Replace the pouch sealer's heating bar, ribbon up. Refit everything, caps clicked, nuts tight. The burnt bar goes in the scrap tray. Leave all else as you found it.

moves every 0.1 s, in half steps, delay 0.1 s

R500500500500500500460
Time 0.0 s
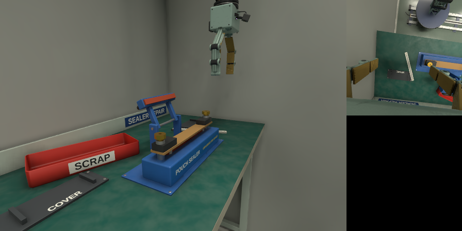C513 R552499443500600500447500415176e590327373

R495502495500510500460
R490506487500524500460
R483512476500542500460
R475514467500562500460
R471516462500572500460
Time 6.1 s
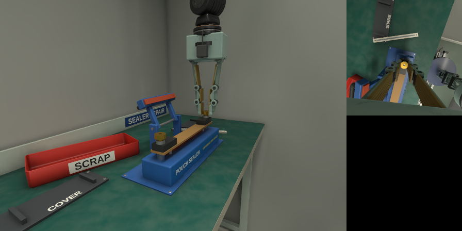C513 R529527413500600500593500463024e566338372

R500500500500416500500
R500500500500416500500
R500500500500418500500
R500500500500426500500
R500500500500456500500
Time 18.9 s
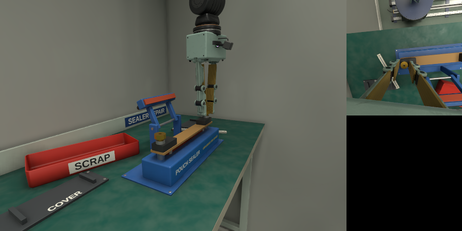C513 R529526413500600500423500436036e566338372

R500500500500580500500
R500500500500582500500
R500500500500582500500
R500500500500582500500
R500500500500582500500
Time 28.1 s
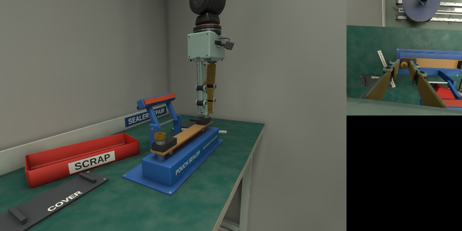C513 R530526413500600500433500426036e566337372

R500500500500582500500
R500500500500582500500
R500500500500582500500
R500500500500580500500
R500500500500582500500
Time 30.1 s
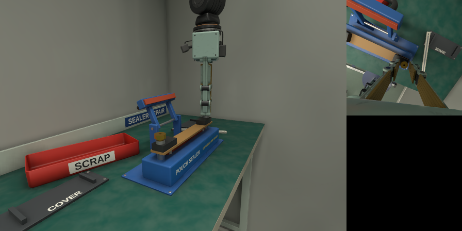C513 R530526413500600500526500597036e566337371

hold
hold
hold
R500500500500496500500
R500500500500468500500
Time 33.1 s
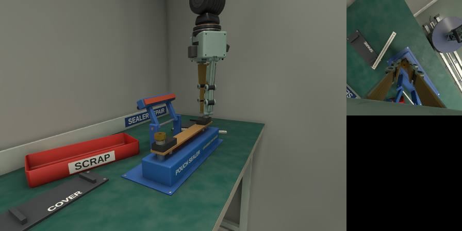C513 R529526413500600500534500406024e566337371

R500500500500418500500
R500500500500418500500
R500500500502418500500
R500500500500418500500
R500500500500418500500
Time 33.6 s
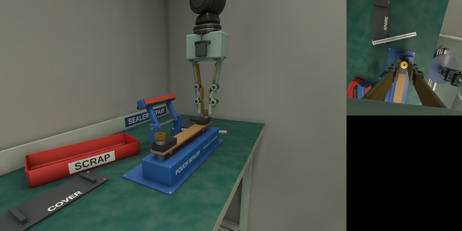C513 R529526413500600500590500456024e566337371

R500500500500420500500
R500500500500420500500
R500500500500420500500
R500500500500420500500
R500500500500436500500
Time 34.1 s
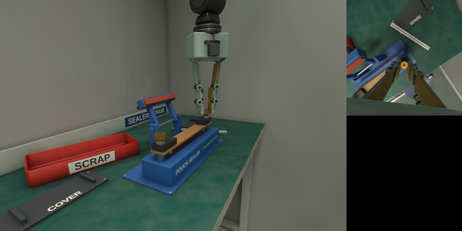C513 R529526413500600500595500530024e566337371

R500500500500468500500
hold
hold
R500500500500500500511
hold
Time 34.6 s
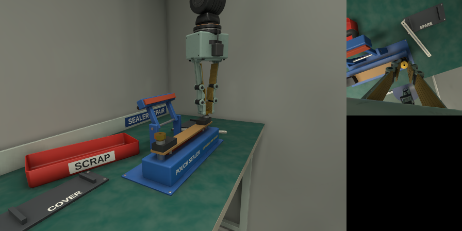C513 R530526413500600500587500550024e566337371

hold
hold
hold
hold
R500500500500504500500
R500500500500530500500
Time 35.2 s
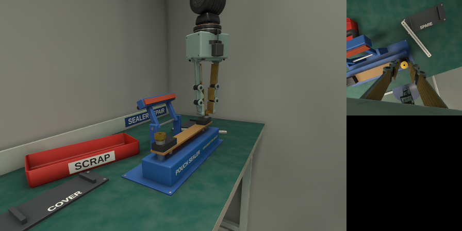C513 R529526413500600500587500550036e566337371

R500500500500562500500
R500500500500578500500
R500500500502582500500
R500500500502582500500
R500500500500582500500
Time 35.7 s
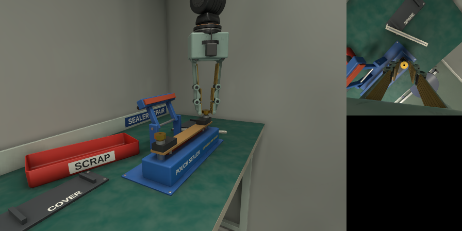C513 R530526413500600500600500499036e566337371

R500500500500582500500
R500500500500582500500
R500500500500582500500
R500500500500580500500
R500502500500580500500
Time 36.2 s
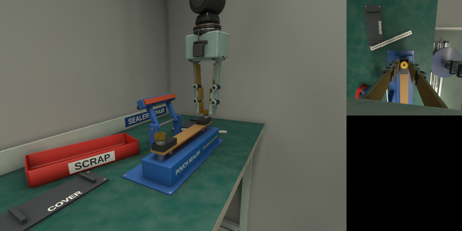C513 R530526413500600501571500430036e566337371

R500500500500582500500
R500500500500582500500
R500500500500582500500
R500500500500582500500
R500500500500580500500
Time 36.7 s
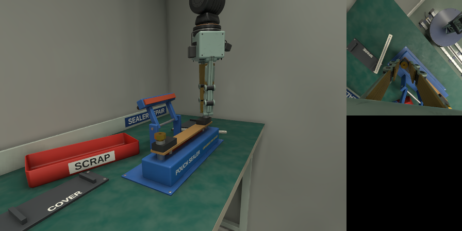C513 R530526413501600500503500400036e566337371

R500500500500580500500
R500500500500582500500
R500500500500582500500
R500500500500582500500
R500500500500582500500
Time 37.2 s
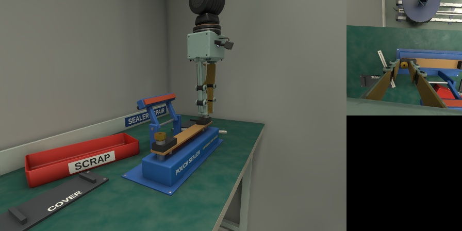C513 R530526413501600500433500426036e566337371

R500500500500582500500
R500500500500580500500
R500500500500580500500
R500500500500582500500
R500500500500582500500
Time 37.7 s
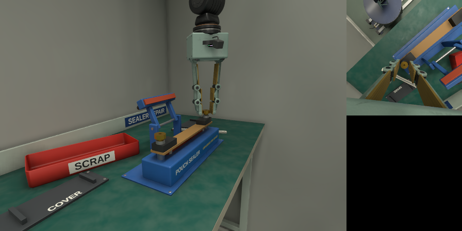C513 R530526413501600500400500492036e566337372

R500500500500582500500
R500500500500582500500
R500500500502580500500
R500500500502580500500
R500500498500582500500
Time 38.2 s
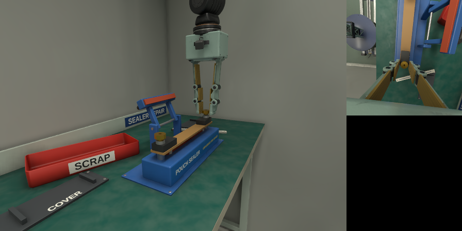C513 R530526413500600500423500563036e566337372

R500500500500582502500
R498500500500582500500
R500500500500582500500
R500500500500580500500
R500500500500576500500
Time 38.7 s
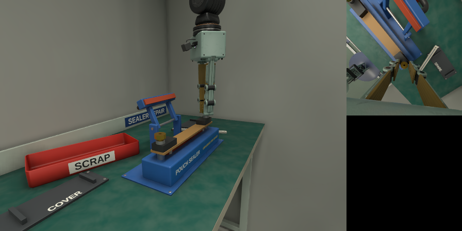C513 R529526413500600500488500599036e566337371

R500500500500550500500
R500502500500520500500
hold
hold
R500500500500498500464
hold
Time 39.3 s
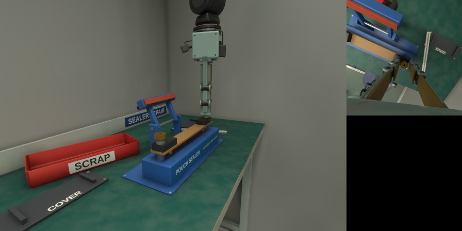C513 R529526413500600500526500597036e566337372

hold
hold
hold
hold
R500498500500496500500
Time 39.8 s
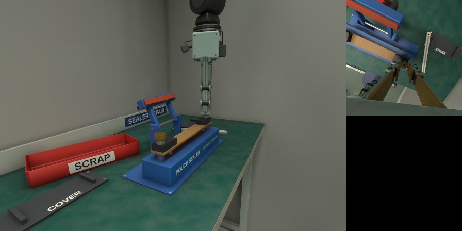C513 R529526413500600500526500597024e566337372

R500498500500470500500
R500498500500440500500
R500498500500424500500
R500498500500420500500
R500498500500420500500
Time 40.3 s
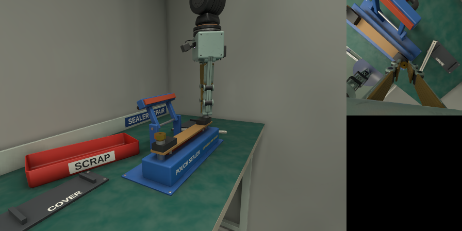C513 R529526413500600500489500599024e566337372

R500498500500418500500
R500498500500418500500
R500498500500418500500
R500498500500418500500
R500498500500418500500
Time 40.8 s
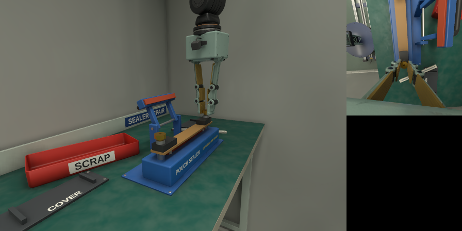C513 R529526413500600500423500564024e566337372

R500498500500416500500
R500498500500416500500
R500498500500416500500
R500498500500416500500
R500498500500416500500
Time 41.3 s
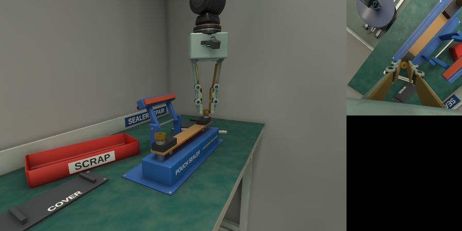C513 R529526413500600500400500491024e566337372

R500498500500416500500
R500498500500416500500
R500498500500416498500
R500496500500416498500
R500496500500416500500
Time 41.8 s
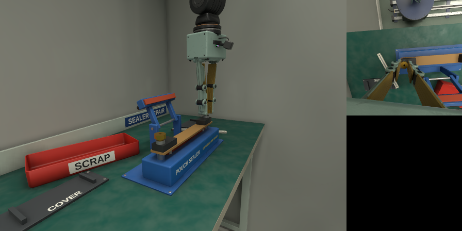C513 R529526413500600500436500423024e566337371

R500496500500416500500
R500496500500416500500
R500496500500416500500
R500496500500416500500
R500496500500418500500
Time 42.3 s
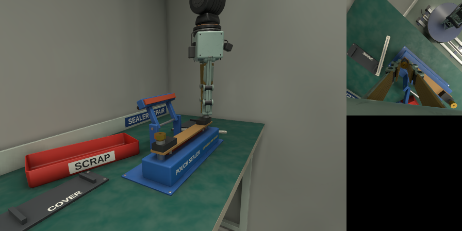C513 R529526413500600500509500400024e566337371

R500496500500420500500
R500496500500420500500
R500496500500420500500
R500496500500420500500
R500498500500420500500
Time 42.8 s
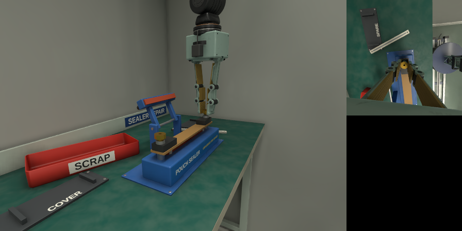C513 R529526413500600500575500434024e566337371

R500500500500420500500
R500500500500420500500
R500500500500424500500
R500500500500452500500
hold
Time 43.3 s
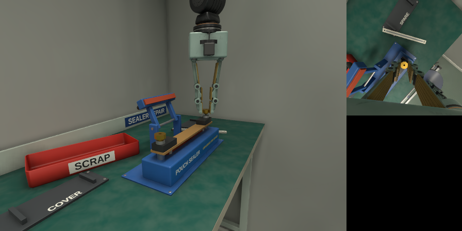C513 R529525413500600500600500502024e566337371

hold
hold
R500484500
R504468499
R523460505500504500500
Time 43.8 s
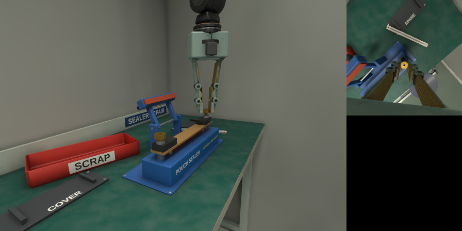C513 R529525413500600500600500509024e567336371

R546470512500508500500
R569502519500512500500
R580534523500514500500
R578564524500514498500
R569576519500512498500
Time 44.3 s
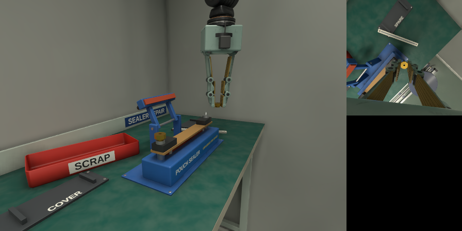C513 R543522417499600500600501501024e576333373

R552588513501510496500
R538592509501506496500
R521586505502504498500
R510574501
R504552499
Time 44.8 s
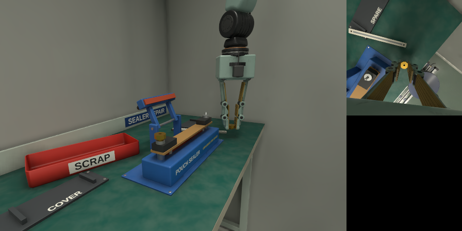C513 R556545420500600499600500493024e574347391

R500532500
R500512500
hold
hold
R500500500500500500517
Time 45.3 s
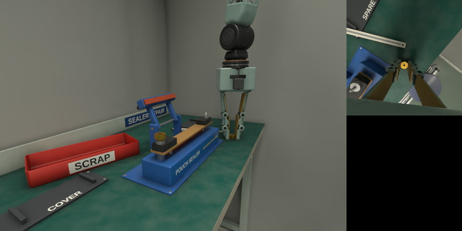C513 R556553420500600500600500493024e571354396

hold
hold
hold
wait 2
R500498500
R500482500
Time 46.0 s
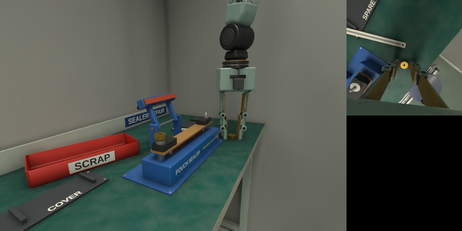C513 R556553420500600500600500493042e571354396

R500462498
R495434497
R490416497500502500500
R477404495500504500500
R460404491498506500494
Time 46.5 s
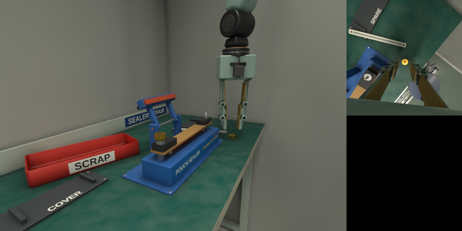C513 R555540420500600501600500492042e576344387

R441416484498510498500
R429430481498514498500
R416452479498514500500
R414478477498514500500
R433520483498510500500
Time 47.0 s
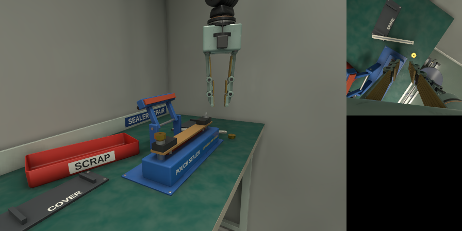C513 R540519416500600501598500482036e575332370

R456554490498506502500
R481558496
R494540499501502504500
R500518498
hold
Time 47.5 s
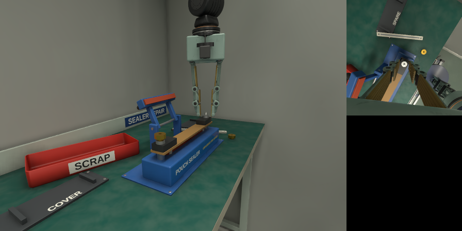C513 R529528413501600500597499477036e564339373

hold
hold
hold
R500500500500500500464
hold
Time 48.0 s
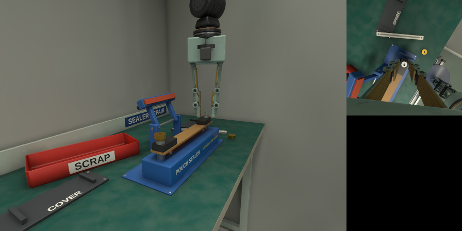C513 R529529413500600500597500476036e564339373

hold
hold
hold
hold
R500492500
